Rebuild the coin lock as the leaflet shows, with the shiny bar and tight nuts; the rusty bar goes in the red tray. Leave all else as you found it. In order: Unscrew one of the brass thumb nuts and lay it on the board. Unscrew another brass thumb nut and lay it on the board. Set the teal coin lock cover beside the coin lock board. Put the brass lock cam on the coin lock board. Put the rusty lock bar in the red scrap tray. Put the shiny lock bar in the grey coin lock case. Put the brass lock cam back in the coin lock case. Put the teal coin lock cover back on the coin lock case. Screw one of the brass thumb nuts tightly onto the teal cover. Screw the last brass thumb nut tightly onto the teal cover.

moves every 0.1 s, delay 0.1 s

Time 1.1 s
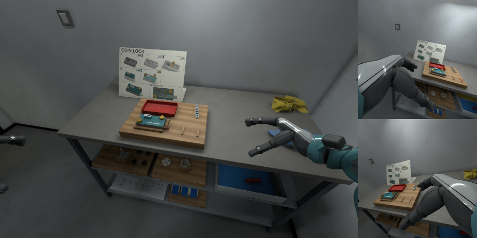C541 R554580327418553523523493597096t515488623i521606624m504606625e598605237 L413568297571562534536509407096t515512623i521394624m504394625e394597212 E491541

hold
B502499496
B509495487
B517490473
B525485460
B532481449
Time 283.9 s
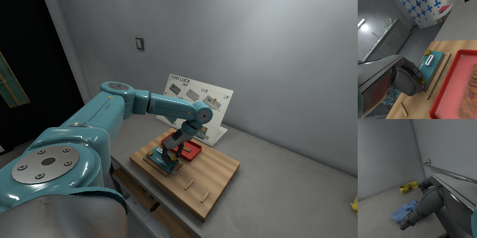C534 R612583223484553583597494522096t515488623i521606624m504606625e552608145 L496618360500600500597500523017t516469624i524437625m506437624e456549351 E555534

L501501499501558500500
L500501499500558500500
L500501499500558500500e476492496
L500501499500558500500
L500501499500557500500
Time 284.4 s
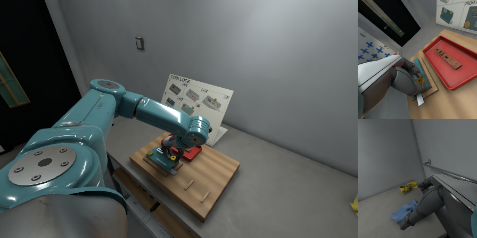C534 R612583223484553583597493522096t515488623i521606624m504606625e552608145 L496618360500600500569500427017t515469624i524438625m506437624e446546349 E555534

L499501500500557500500t500486495i498508497m500507497
L499501500499558500500
L499501499499558500500t501485495
L499501499500558499500t501483495i499508498
L499501499500558499500
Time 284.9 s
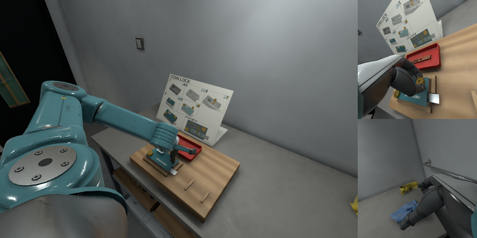C534 R612583223484553583597494522096t515488623i521606624m504606625e552608145 L496618360499600499473499404017t515469623i523438625m506437624e421544336 E555534

L499500500500546499500i499509497
L499500500501524499500m500508497
hold
hold
hold
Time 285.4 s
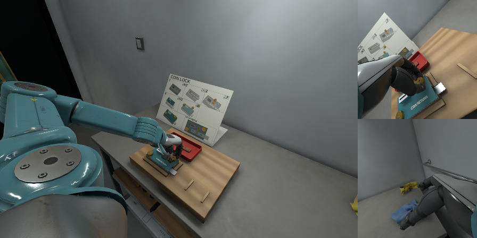C534 R612583223484553583597494522096t515488623i521606624m504606625e552608145 L496618360500600500436500423017t515469624i523438625m507437624e413541330 E555534

L499501500500499500500t500491498i499505499m500504499
L499500500500497500500t500501500i500501500m500501500
L500500500500489500500i500499500m500499500
L500500500499478500500t500502500i500499500m500498500
L500499500499463500500t500502500i500498500
L500499500500450500500t500502500i500498500m500498500
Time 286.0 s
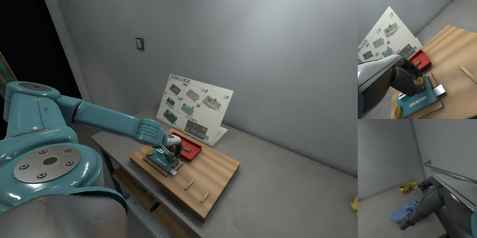C534 R612583223485553583597494522096t515488623i521606624m504606625e552608145 L496618360500600499456500410022t515471624i524435625m507434625e418543334 E555534

L501499500501444501500m500498499
L502499500500443501500m500499500e555507531
L502500501500443501500
L501499501501443501500m500501500
L501500500500443501500t500501500i500498500m500499500
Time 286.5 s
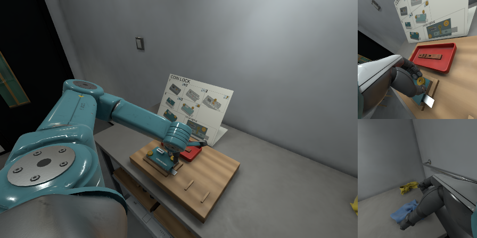C534 R612583223485553583597493522096t515488623i521606624m504606625e552608145 L496618360501600500552499415025t515473624i524434625m507433624e443546348 E555534

L501500500500443501500t500502500
L501500500499443500500i500498500m500498501e530501506
L501500500500443500500
L501499501500443500500
L500500501500443500500
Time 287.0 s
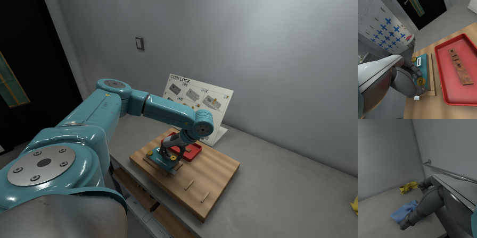C534 R612583223484553583597494522096t515488623i521606624m504606625e552608145 L496617360500600500600500501028t515475624i524432625m507431625e456547351 E555534

L500500501500443500500
L500500501500443500500
L499500501500444500500
L499500500500444500500
L499500500500443500500
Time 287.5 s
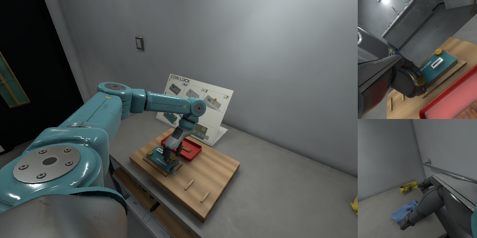C534 R612583223484553583597494522096t515488623i521606624m504606625e552608145 L496617360500600500550500587029t515475624i524432625m507431625e451549350 E555534

L499500500500443499500
L499500500500444499500
L498500500500444500500
L499500500500443500500
L499500499500443499500
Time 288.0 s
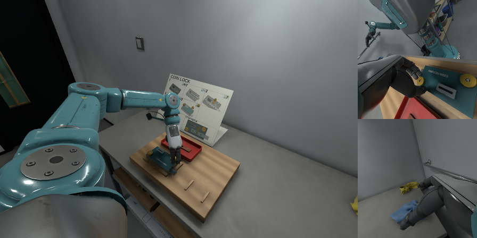C534 R612583223484553583597494522096t515488623i521606624m504606625e552608145 L496617360499600500450499587029t515475624i524432625m507431625e432545343 E555534

L499500499501443499500
L499500498501445499500
L499500498500454499500e472487479
L500500498500464499500
L501501499501469499500e491485491
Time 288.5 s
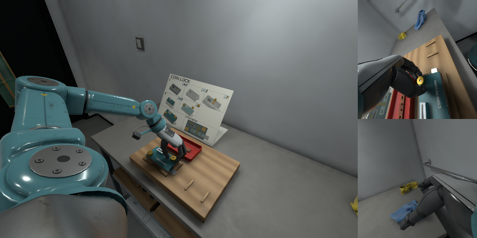C534 R612583223485553584597493522096t515488623i521606624m504606625e552608145 L495618360499600500401499511029t515475624i524432625m507431625e416539333 E555534

L501501498500475499500
L501500498500486499500
hold
hold
hold
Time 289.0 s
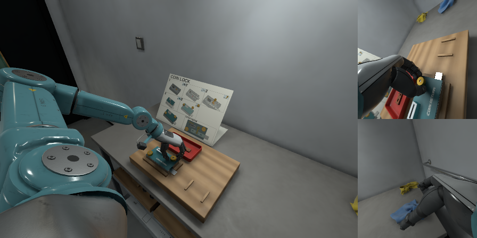C534 R612583223485553583597494522096t515488623i521606624m504606625e552608145 L495618360500600500402500482029t515475624i524432625m507431625e415534331 E555534

Lt500499500i500501500m500502500
Lt500496500i500504500m500505500
L500500500500501500500
L500500500500503500500t500496500i500504500m500504500
L500500500500511501500t500499500i500501500m499501500
L499500500500521501500t501492498i499504499m499504498
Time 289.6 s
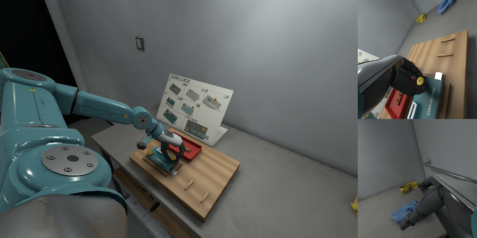C534 R612583223484553583597494522096t515488623i521606624m504606625e552608145 L495618360500600500401500485021t515471624i524435625m507436626e415535332 E555534

L499501501500532500500t502485496i499507498m499508497
L500500500499541500500t502482494i498510497m500509496
L501500500499548500500t501484495
L501500500500553500500t500484495i498511497m500510497
L501500500500556500500
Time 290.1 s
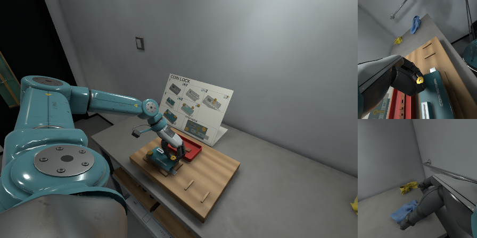C534 R612583223485553583597494522096t515488623i521606624m504606625e552608145 L495618360500600500414500551017t516468623i523436625m506437624e425543339 E555534

L501500500500557500500m500509497
L500500500501557500500t499484495i499509497m500508497e542514518
L500500500501557500500t499486496i499507498m500506498
L500500500501558501500t498489497i499506498m500505498
L501500500501558501500t498490497i499505498m500504498
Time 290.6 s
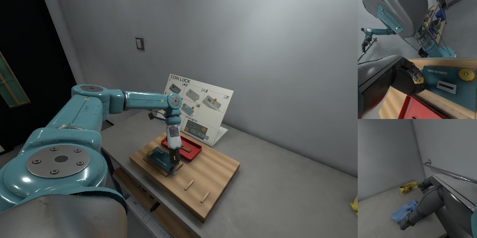C534 R612583224485553583597493522096t515488623i521606624m504606625e552608145 L496618360501600499500501600017t516469624i523437625m506438625e446551348 E555534

L501500500501557501500t498492498i500504499
L501500500501557501500t498493498m500503499
L500500500501557501500t498492497i499506498m500504498e516497503
L500500500501558500500t499491497
L500500500501558500500t499492498i499505499
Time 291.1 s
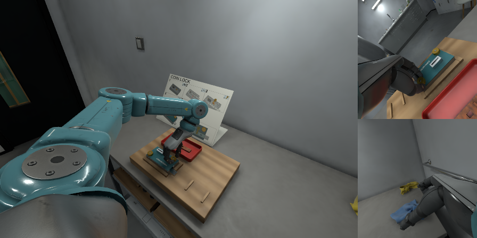C534 R612583223484553583597494522096t515488623i521606624m504606625e551608145 L496618360500600499586501551018t515470624i524437625m506437625e456551350 E555534

L501500500501557500500t500488497i499506499m500506498
L501500500501557500500t500483495i499509498m500508497
L500500500500557499500i499509497
L500500500500556500500t500487496i499508497m500507497
L500500500500556500500t500489497i499506498m500506498
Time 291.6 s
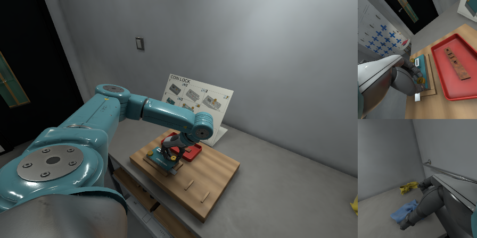C534 R612583224484553583597494522096t515488623i521606624m504606625e552608145 L496618360500600500587500451017t514469624i524437625m506437625e449549349 E555534

L500500499500557500500t500491497i499505498m500505498
L499500499500557500500
L499500500500557500500t500492498
L499500500499557500500t500490497
L499500500499557499500t501486496i498508498m500507497
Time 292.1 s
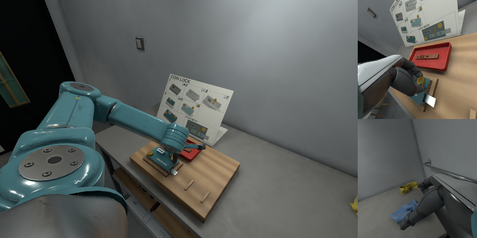C534 R612583223484553583597494522096t515488623i521606624m504606625e552608145 L496618360499600500503500400017t514469624i524437625m506437625e426544340 E555534

L499500500499557499500t501484495m500508497e458486469
L499500500500544499500
L499500500500522499500i498509497
L500500501500506499500t500487496
Lt500490497i499507498m500506498
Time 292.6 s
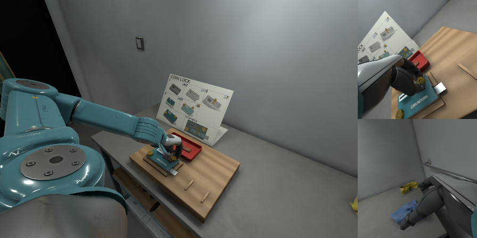C534 R612583223484553583597494522096t515488623i521606624m504606625e552608145 L496618359500600500436500423017t515469623i524437625m506437625e414540331 E555534

Lt500492498i499505499m500505499
Lt500493498m500504499
L500500500
Lt500496499i500502499m500502499
L500500500500499500500t500499500i501500500m500500499
L500499500500493500500t500501500i500499500m500499500
L500499500500484500500t500501500i500498500m500498500
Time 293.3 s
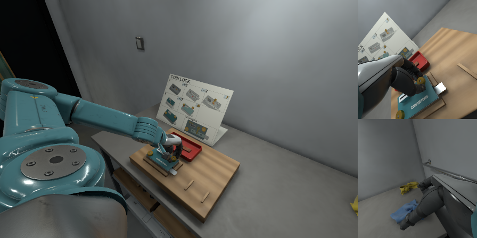C534 R612583223485553583597493522096t515488623i521606624m504606625e552608145 L496618360500600500438500422019t515471624i524436625m507437625e414540331 E555534

L500499500500471500500t500502500i499498500m500498500
L501499499500456500500t500502500i500497500m500497500
L501500499500447500500t500503500
L501500500500443501500t500502500m500497500
L501500501500442501500i500499500
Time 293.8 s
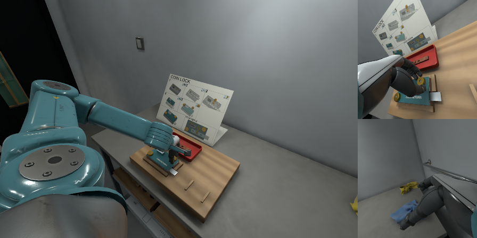C534 R612583223485553583597494522096t515488623i521606624m504606625e552608145 L496618359501600500502500400026t514474624i524432625m507433626e430545342 E555534

L501500501500442501500t501501500e552510521
L501500500500443501500
L501499500500443501500
L500501500499443501500
L500501500499443501500e525503505
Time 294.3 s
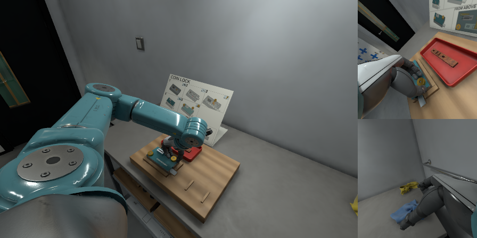C534 R612583224485553583597493522096t515488623i521606624m504606625e551608145 L496618360501600500588499452028t515475624i524432625m507431625e451550349 E555534

L500500500500443501500
L501499501500443500500
L500500501500443500500
L499500501500443500500
L499500501500444500500
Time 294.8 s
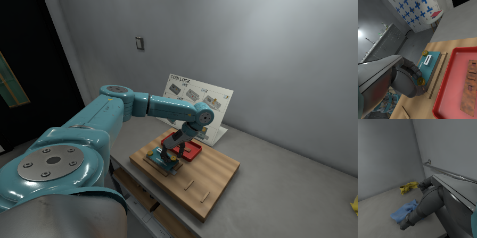C534 R612583223485553583597494522096t515488623i521606624m504606625e552608145 L496618360500600500586500551028t515475624i524432625m507431625e455551350 E555534

L499500500500444500500
L499500500500443500500
L499500500500443500500
L499500501500444500500
L499500500500444500500
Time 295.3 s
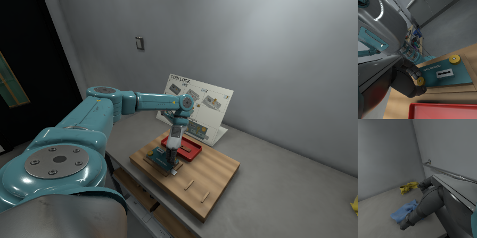C534 R612583223484553583597494522096t515488623i521606624m504606625e552608145 L496618360500600500500500600028t515475624i524432625m507431625e442550347 E555534

L499500500500443499500
L499500499500443499500
L498500499501443499500
L499500499501444500500
L499500498500450499500e469482478
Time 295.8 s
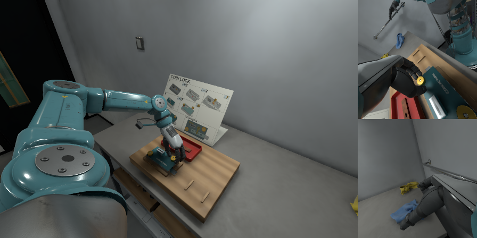C534 R612583223484553583597494522096t515488623i521606624m504606625e552608145 L495618360499600500414499550028t515475624i524432625m507431625e422540337 E555534

L499500498500460499500
L500500498501467499500e490483490
L500501498501470500500
L501500498500479499500e499483497
hold
